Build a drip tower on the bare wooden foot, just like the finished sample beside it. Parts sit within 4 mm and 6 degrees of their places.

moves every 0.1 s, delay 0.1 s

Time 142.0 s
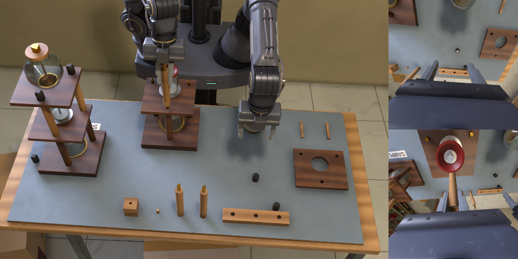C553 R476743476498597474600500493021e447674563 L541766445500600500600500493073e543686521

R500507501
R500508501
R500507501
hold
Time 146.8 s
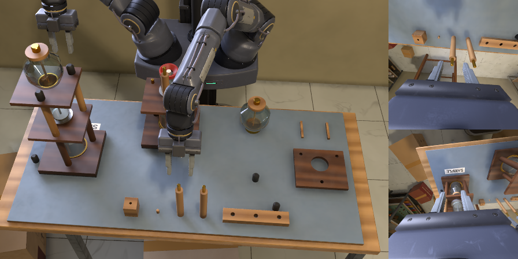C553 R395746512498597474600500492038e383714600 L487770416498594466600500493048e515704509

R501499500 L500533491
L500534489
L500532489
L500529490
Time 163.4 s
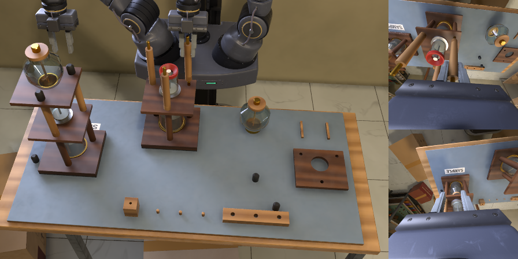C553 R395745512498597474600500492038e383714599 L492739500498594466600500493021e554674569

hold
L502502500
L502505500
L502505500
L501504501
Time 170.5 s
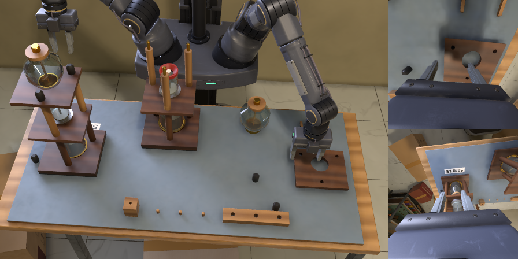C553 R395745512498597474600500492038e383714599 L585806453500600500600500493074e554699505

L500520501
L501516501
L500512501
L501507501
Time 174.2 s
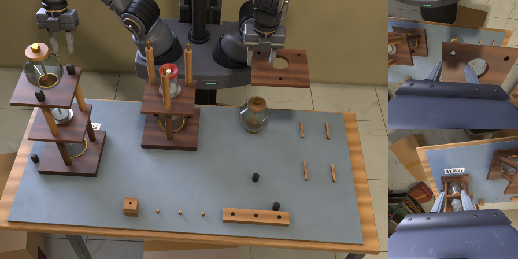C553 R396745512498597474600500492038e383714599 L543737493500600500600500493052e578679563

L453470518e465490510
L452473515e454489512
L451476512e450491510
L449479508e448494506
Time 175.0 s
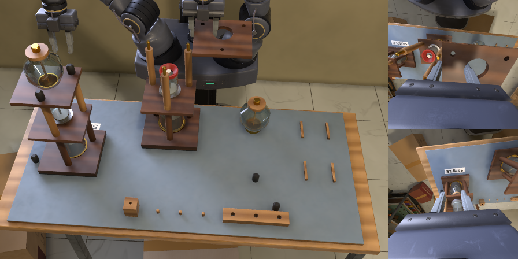C553 R395745512498597474600500492038e383714599 L501719501501600500600499493052e544674566

L445497496e452510488
L449501494e457512486
L454503493e461514485
L460505493e467514486
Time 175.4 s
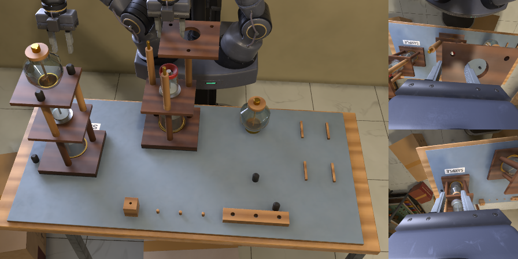C553 R395745512498597474600500492038e383714599 L476719498501600500600499493052e520679559

L467507495e473513487
L475507496e481510491
L484507497e487508494
L492507499
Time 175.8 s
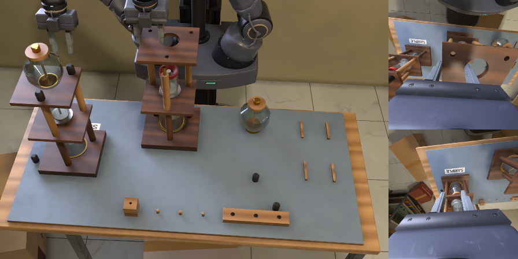C553 R395745512498597474600500492038e383714599 L465722496501600500600500493052e512683555

L498506500
L501503501
L502501501
L502500501
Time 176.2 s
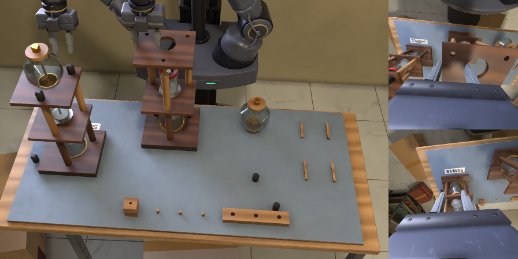C553 R395745512498597474600500492038e383714599 L463724496500600500600500493052e511684555

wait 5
L502499501
hold
hold
hold
L502502501
L502505502499501500500
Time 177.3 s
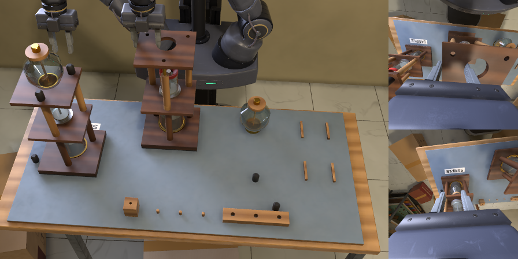C553 R395745512498597474600500492038e383714599 L463725496500600500600500493052e511684555

L502507502
L502507502
L502506501
L501505501
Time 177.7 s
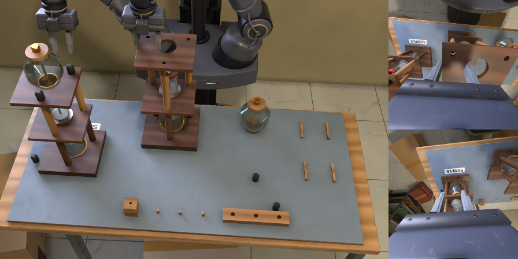C553 R395745512498597474600500492038e383714599 L464728496500600500600500492052e512683557

L501505501
L501507501
L502509501
L502511501
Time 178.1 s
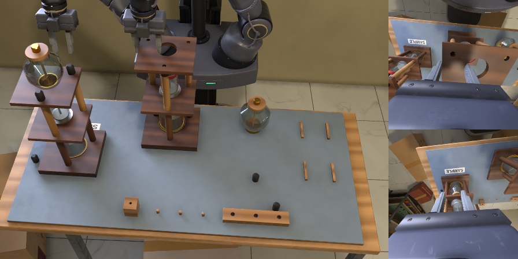C553 R395745512498597474600500492038e383714599 L463731496500600500600500492052e512683557

L501510501
L501508501
L501504501
hold
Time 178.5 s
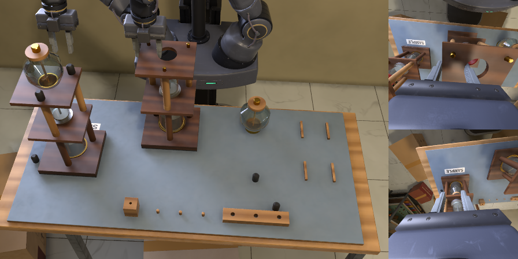C553 R395745512498597474600500492038e383714599 L463735496500600500600500492052e511683558

hold
L502500501500500501515
hold
L501500500
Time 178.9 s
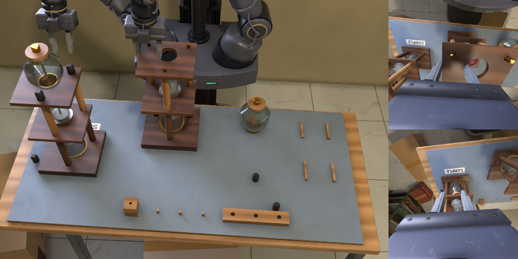C553 R395745512498597474600500492038e383714599 L464735496500600500600500492052e512683558

hold
hold
hold
L501496501
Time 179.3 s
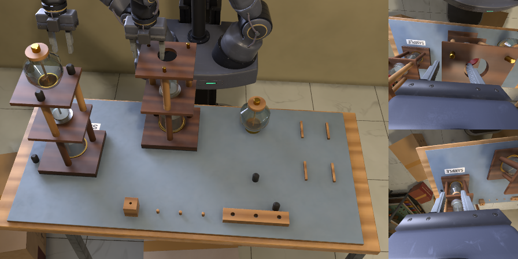C553 R395745512498597474600500492038e383714599 L464736496500600500600500492067e512683558

L501484501
L504470501
L517467499499500500500
L532472496498500500500e517492504
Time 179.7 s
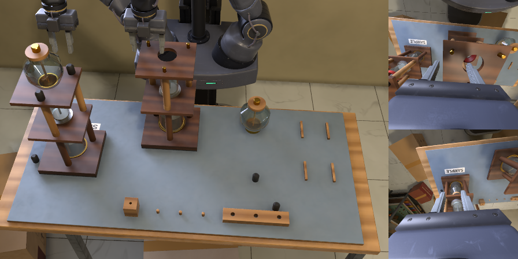C553 R395745512498597474600500492038e383714599 L464727496499600499600501492067e513683557

L546483493497500500500e525489509
L553491491497500500500e532487510
L558497489497500500500e537487509
L556500488497500500500
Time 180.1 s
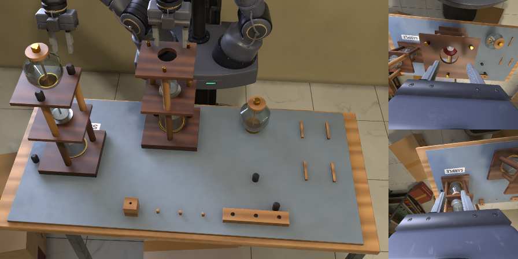C553 R395745512498597474600500492038e383714599 L486721492499600495600501492067e527677561

L556504486497499500500
L554507483497499500500
L552513480497500500500
L550518478497500500500
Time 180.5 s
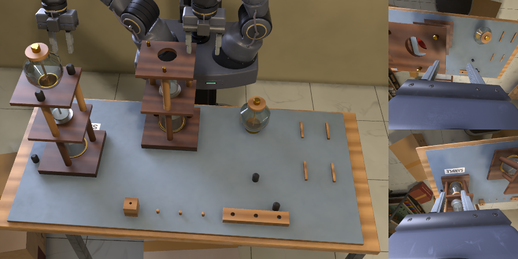C553 R395745512498597474600500492038e383714599 L508724485498600491600501492067e541674561

L546525476497500500500e516499495
L542530475496500500500
L536534474
L533538473497500500500
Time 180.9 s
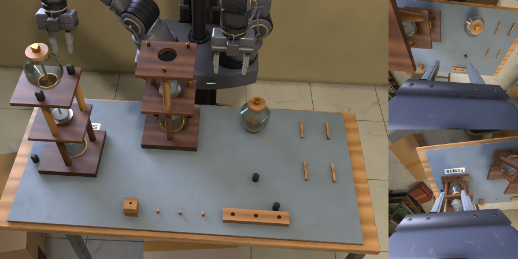C553 R395745512498597474600500492038e383714599 L526737475498599487600501492067e547674558

L529542473496499500500
L525543474496500500500
L522544475497500500500
L521547475497500500500
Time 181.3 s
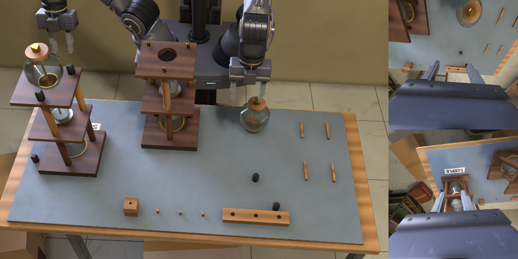C553 R395745512498597474600500492038e383714599 L537755463498599483600500492067e544675548

L518548475496500500500e486509468
L516549476496500500500
L514549477497500500500
L513550478497500501500
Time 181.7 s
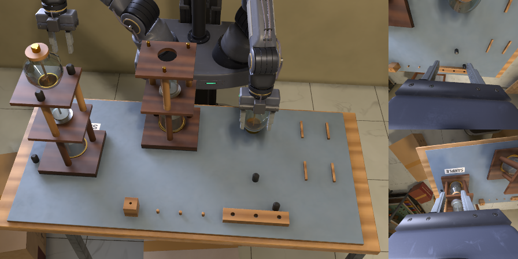C553 R395745512498597474600500492038e383714599 L544775453499598479600500492067e540680534

L510549480497500501500
L507545483497500501500
L504539486497500500500
L502532490497500500500
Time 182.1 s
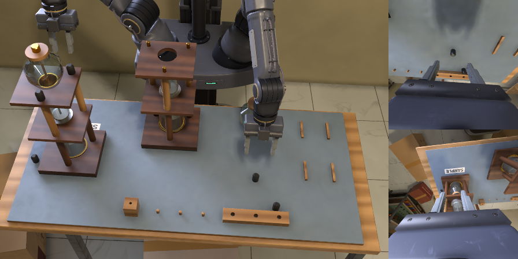C553 R395745512498597474600500492038e383714599 L547793446498597476600500492067e540686523

L501524493
L501517496
L500508498
hold
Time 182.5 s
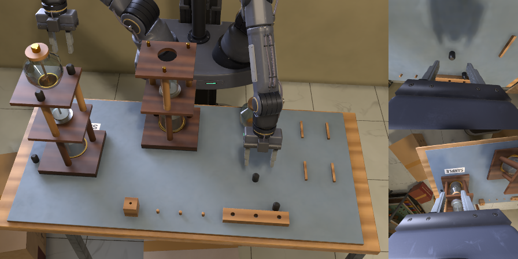C553 R395745512498597474600500492038e383714599 L547802443498597474600500492067e540691514

hold
hold
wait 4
L498511498500499500481
L497523496
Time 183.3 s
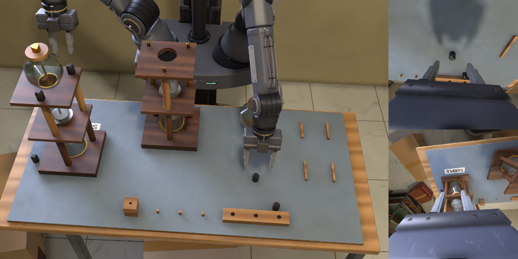C553 R395745512498597474600500492038e383714599 L547804443498597474600500493067e539692513

L498529495
L499527494e497517482
L500522495e498515485
L500516496e499512488
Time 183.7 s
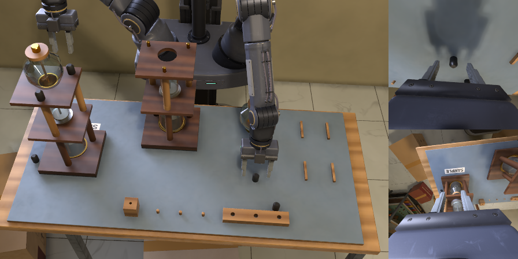C553 R395745512498597474600500492038e383714599 L546815440498597474600500493054e538699506

L501508498e501506493
Le500502498
hold
hold
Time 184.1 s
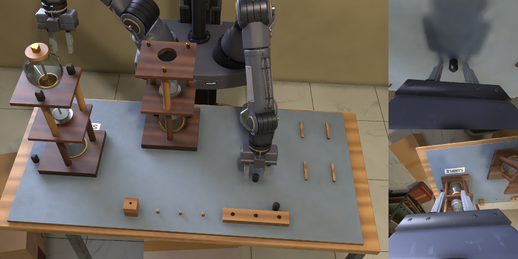C553 R395745512498597474600500492038e383714599 L546817440498597474600500493048e538700504

hold
L501500501
hold
hold
L501499501500500500460
L501499501500500500460
L501499501500500500460
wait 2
L500500500500500500464
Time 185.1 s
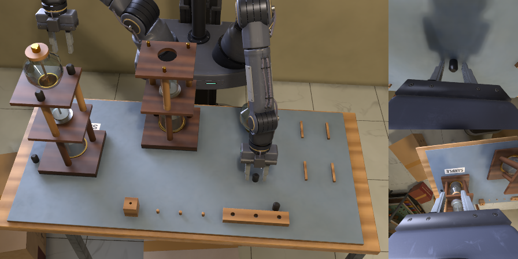C553 R395745512498597474600500492038e383714599 L546817440498597474600500493029e538700504

hold
hold
L501495501
L501487501
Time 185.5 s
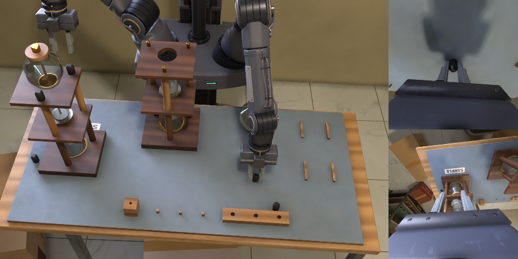C553 R395745512498597474600500492038e383714599 L546817440499597474600500493021e538700505

L499475501
L495464502
L490457503
L484453504
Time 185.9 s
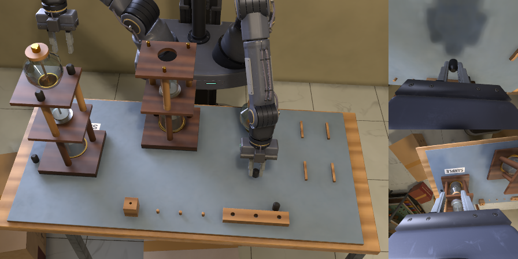C553 R395745512498597474600500492038e383714599 L544806440498597474600500493021e536693512

L479452505
L476450506
L475452507e489486528
L474453508e490488527
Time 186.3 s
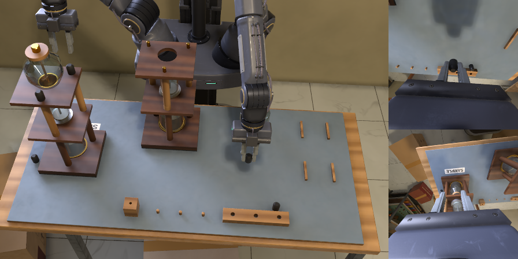C553 R395745512498597474600500492038e383714599 L535786442499597474600500493021e532686524

L473453509e491489526
L474454510e493491524
L473455511500500501500e494492522
L473456511
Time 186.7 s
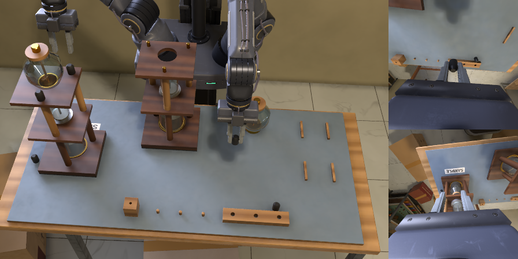C553 R395745512498597474600500492038e383714599 L524767446499597474600500493021e529682535

L473456512
L472456514
L472457516
L472458517
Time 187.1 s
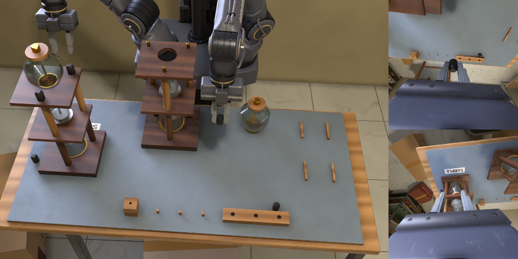C553 R395745512498597475600500492038e383714599 L513750450498597474600500493021e528680541

L472459519
L470460521
L469463524e490501513
L467466526e488502513
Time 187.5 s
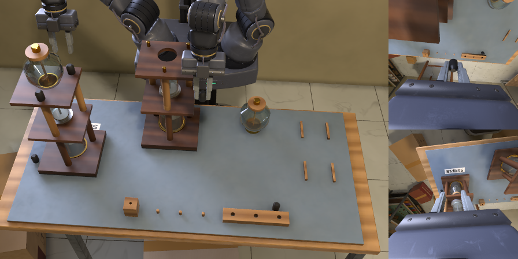C553 R395745512498597474600500492038e383714599 L499732458498597474600500493021e525679548

L466471528e488502513
L468478528
L470486528
L474493525
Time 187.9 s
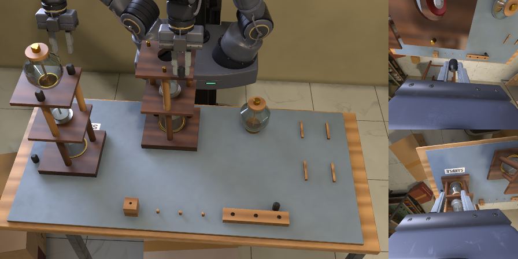C553 R395745512498597474600500492038e383714599 L486722467498596474600500493021e521680552

L479499521
L485504515
L491507509
L496507505
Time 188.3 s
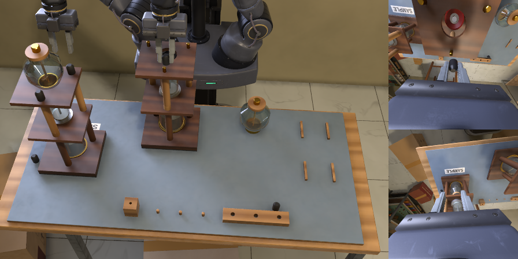C553 R395745512498597474600500492038e383714599 L477721476498597474600500493021e519680556

L500505502
L501503501
hold
L501500501
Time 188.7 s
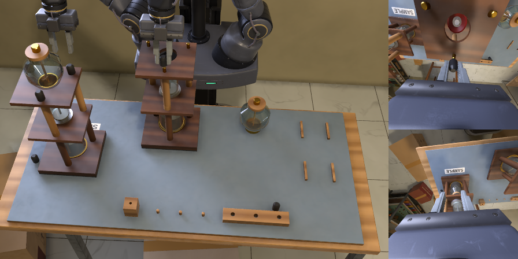C553 R395745512498597474600500492038e383714599 L476723477498597474600500493021e518680557

hold
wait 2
L502502500
L503505500
L503506500
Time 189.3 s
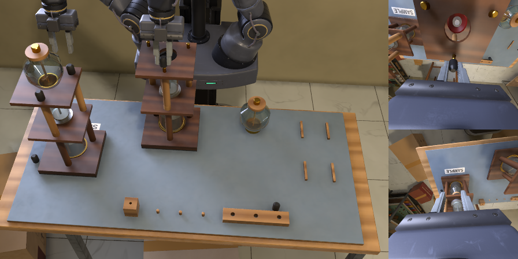C553 R395745512498597474600500492038e383714599 L476724477498597474600500493021e518680557

L502505501
L501504501
L501504501
L501505501
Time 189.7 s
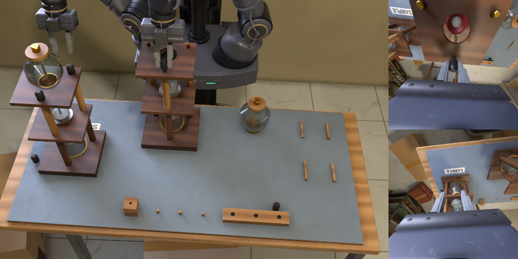C553 R395745512498597474600500492038e383714599 L476727477498597474600500493021e518680558

L501507501
L501508501
L501508501
hold
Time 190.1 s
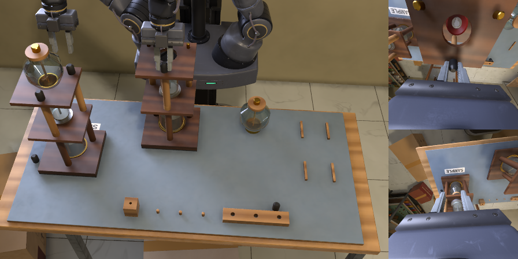C553 R395745512498597474600500492038e383714599 L476730477498597474600500493021e518680558

hold
hold
L502500501500500500527
hold
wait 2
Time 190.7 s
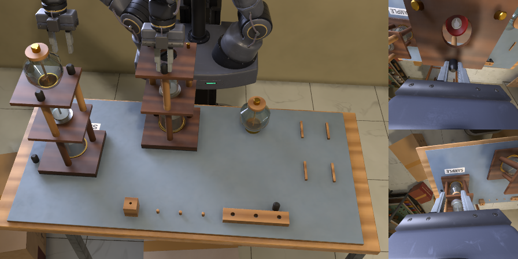C553 R395745512498597474600500492038e383714599 L476730477498597474600500493024e518680558

L501499500
hold
L501491503
L502477507
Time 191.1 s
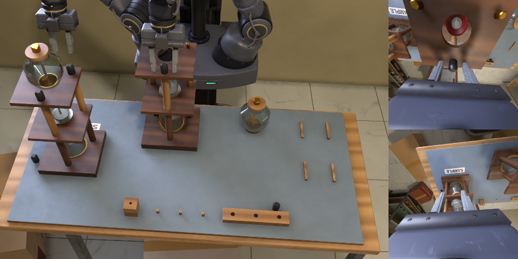C553 R395745512498597474600500492038e383714599 L476729477498597474600500493048e518680558

L506465509e504498503
L513462507
L525474499
L541491487
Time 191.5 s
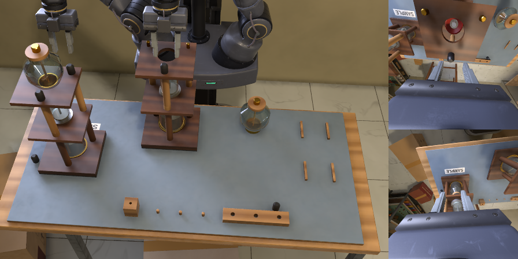C553 R395745512498597474600500492038e383714599 L481716479498597474600500493048e522679559

L549509479
L551517475
L547522473e516497491
L545525472e512499489
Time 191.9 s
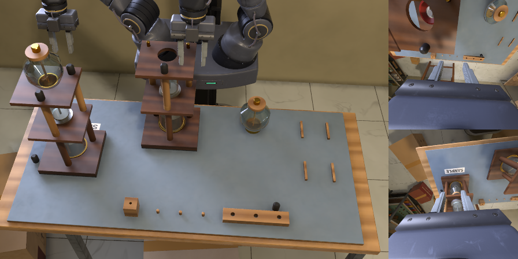C553 R395745512498597474600500492038e383714599 L500722469498597474600500493048e531676556

L542527473e509500486
L541530472e508501483
L538532471e505502480
L536534471e502504477
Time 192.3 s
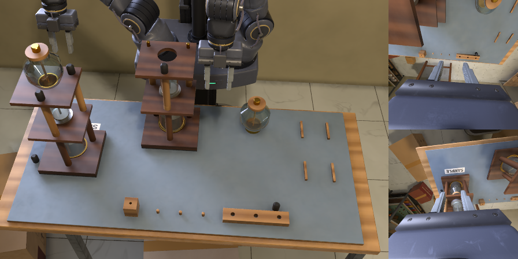C553 R395745512498597474600500492038e383714599 L517734457498597474600500493048e534677549

L535535471
L534537472
L533538472
L531538473
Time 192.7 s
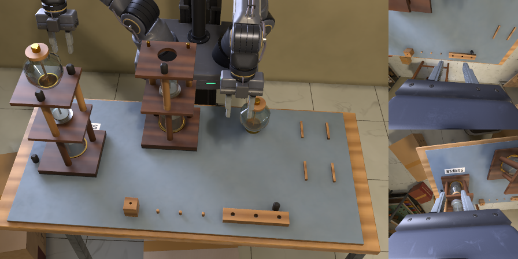C553 R395745512498597474600500492038e383714599 L531750445498597475600500493048e535680537

L532538473
L532539473
L533540474
L531539475
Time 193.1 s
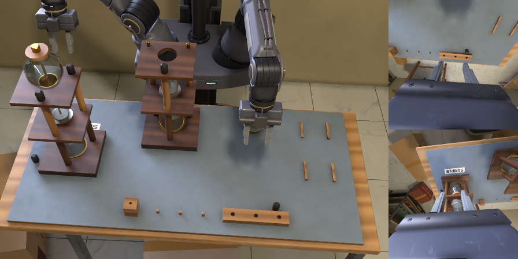C553 R395745512498597474600500492038e383714599 L544767434498597475600500493048e538686523

L531540476e506522466
L531542477
L528543478
L524542480
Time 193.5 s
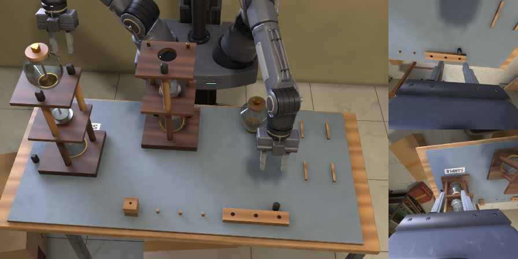C553 R395745512498597474600500492038e383714599 L556784424498597475600500493048e541696509

L517539484
L510534488
L504527492
L502520495
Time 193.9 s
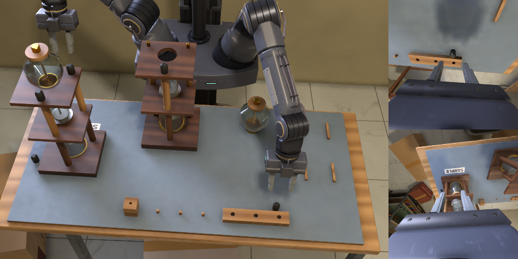C553 R395745512498597474600500492038e383714599 L561798418498597475600500493048e544703501

L501513497
hold
hold
hold
